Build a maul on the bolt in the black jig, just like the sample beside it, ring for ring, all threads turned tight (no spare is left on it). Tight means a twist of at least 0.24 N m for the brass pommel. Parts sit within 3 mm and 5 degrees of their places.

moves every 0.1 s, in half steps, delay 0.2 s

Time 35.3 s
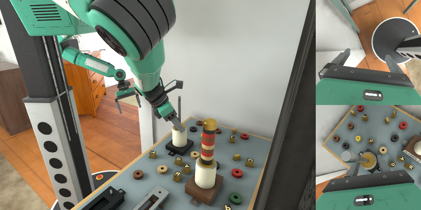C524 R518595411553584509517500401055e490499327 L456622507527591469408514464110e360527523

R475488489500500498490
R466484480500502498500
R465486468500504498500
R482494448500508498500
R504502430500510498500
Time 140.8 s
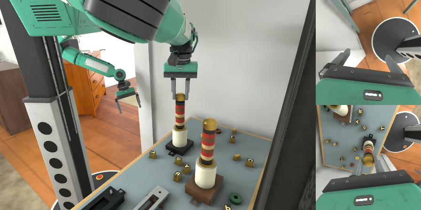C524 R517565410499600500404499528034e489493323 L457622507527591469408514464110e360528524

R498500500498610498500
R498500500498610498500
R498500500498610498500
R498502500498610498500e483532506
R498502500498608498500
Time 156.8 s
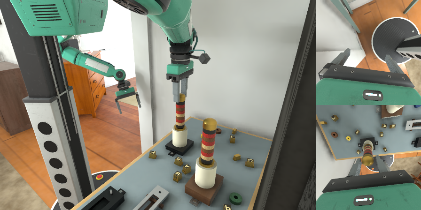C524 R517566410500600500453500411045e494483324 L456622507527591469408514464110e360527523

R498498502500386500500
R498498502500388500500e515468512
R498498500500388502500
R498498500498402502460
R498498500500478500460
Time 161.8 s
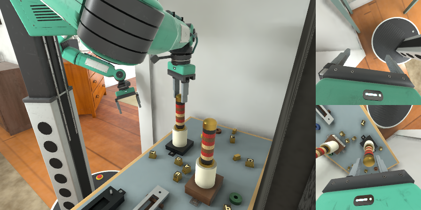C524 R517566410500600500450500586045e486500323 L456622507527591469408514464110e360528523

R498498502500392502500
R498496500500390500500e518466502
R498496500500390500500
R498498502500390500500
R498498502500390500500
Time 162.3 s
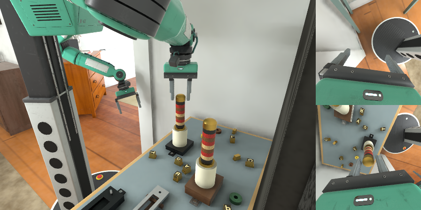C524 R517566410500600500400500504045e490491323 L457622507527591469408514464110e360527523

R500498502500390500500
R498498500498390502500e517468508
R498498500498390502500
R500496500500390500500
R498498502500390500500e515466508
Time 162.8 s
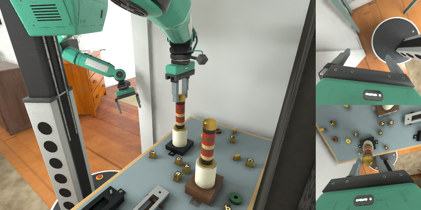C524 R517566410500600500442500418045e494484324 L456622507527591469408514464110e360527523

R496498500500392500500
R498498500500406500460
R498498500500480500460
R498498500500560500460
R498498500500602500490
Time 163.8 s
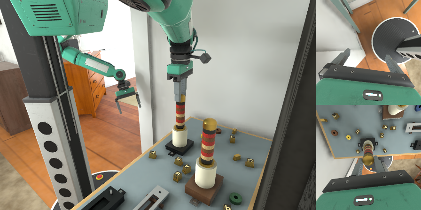C524 R517566410500600500449500414034e495482324 L456622507527591469408514464110e360527523

R498500500500610498500e487526495
R498500500500610498500
R500500500500610498500
R498500500500612498500
R498500500500610498500e486528498
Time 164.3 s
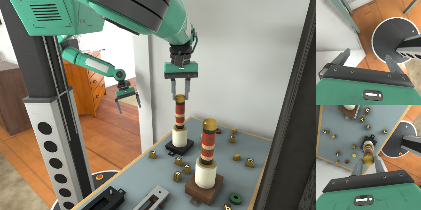C524 R517566411500600500400500497034e491490323 L456622507527591469408514464110e360527523

R498500500500610498500
R498500500500612498500
R498500500500612498500
R498500500500610498500e484530502
R498500500500612498500
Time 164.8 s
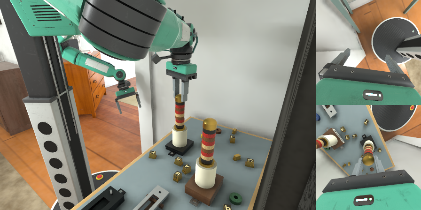C524 R517566411500600500445500584034e486499323 L457622507527591469408514464110e360528524

R498502500498612498500
R498502500498614500500e483534508
R496500498498614500490
R496500498498604498490
R496500500498566498466
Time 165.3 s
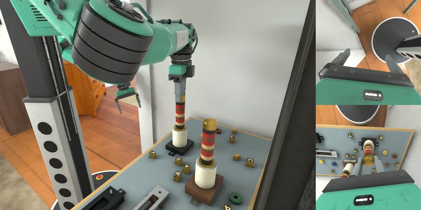C524 R517566411500600501541500591036e482507324 L456622507527591469408514464110e360527523

R498500500500526500500
hold
hold
R498500500498502500500
hold
hold
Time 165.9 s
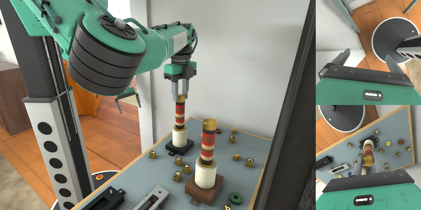C524 R517566411500600501579499561035e479512325 L456622507527591469408514464110e360527523

R496500500500542500500
R496500500500576500500e487522509
R496500500498562500500
hold
hold
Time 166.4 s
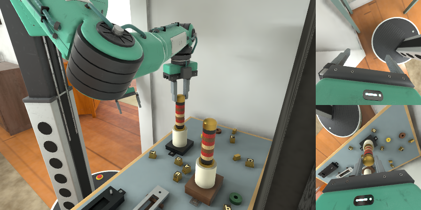C524 R517566411500600501593499538036e477515326 L457622507527591469408514464110e360527523

hold
R498500500500500502527
hold
hold
hold
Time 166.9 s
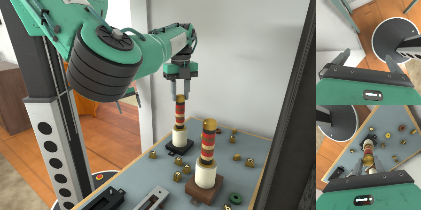C524 R517566410500600500596500527046e477515326 L456622507527591469408514464110e360527523

R498490500
R498478500
R496460500
R494442497
R484436484500494500500
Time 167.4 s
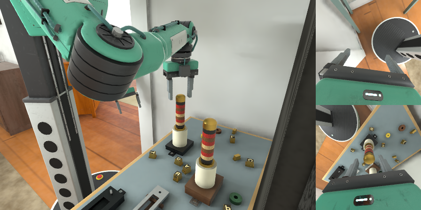C524 R517563410500600500596500527062e477515326 L456622507527591469408514464110e360527523

R465448466500486500500
R449460450500482500500
R436466439500478500500e455464433
R431470434500476500500e445458428
R431472434500474502500
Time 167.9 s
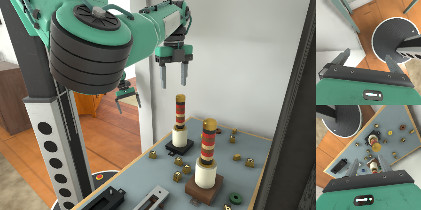C524 R511551404500600500594500535062e475509319 L457622507527591469408514464110e360527524

R436474439500476502500
R445476448500480502500
R460482461500486500500
R475486475500490500500
R485492488
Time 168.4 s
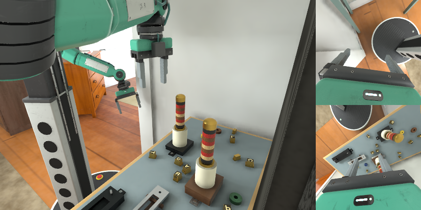C524 R494544387500600500584500554062e459498302 L456622507527591469408514464110e360527524

R492496497
hold
R498498502498498500500
hold
R498498502500500500500
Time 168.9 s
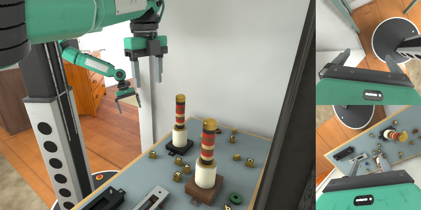C524 R491542384500600500581500558062e455495298 L457622507527591469408514464110e360528524

hold
hold
hold
hold
hold
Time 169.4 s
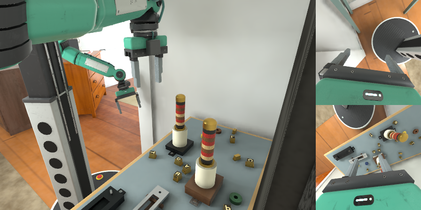C524 R491542384500600500581500559062e455495298 L456622507527591469408514464110e360528523

hold
hold
hold
hold
hold
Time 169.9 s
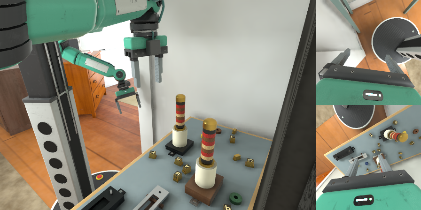C524 R491542384500600500581500558062e455495298 L456622507527591469408514464110e360528523

done
